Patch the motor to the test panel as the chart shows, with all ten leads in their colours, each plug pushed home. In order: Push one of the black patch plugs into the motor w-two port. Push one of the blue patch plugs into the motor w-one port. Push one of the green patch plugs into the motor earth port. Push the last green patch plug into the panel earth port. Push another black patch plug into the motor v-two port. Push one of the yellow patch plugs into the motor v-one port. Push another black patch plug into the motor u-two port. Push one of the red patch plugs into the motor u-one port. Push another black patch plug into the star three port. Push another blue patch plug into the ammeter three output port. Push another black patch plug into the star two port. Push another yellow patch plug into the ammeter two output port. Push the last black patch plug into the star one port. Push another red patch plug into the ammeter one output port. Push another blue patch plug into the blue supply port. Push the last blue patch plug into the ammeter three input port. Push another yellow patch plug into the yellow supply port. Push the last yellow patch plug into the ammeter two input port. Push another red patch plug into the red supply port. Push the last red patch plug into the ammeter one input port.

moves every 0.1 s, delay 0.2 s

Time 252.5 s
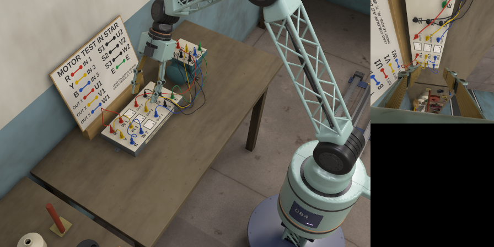C552 R463811542473588460583501445080e564668520

R500500499
hold
hold
hold
hold
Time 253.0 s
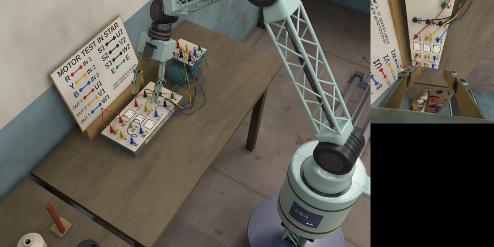C552 R463811542474588460584500446080e563669520

hold
hold
hold
hold
hold
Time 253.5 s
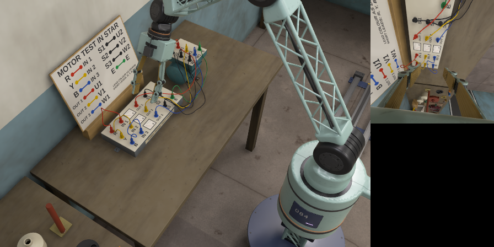C552 R463811542474588460584500446080e563669520

done
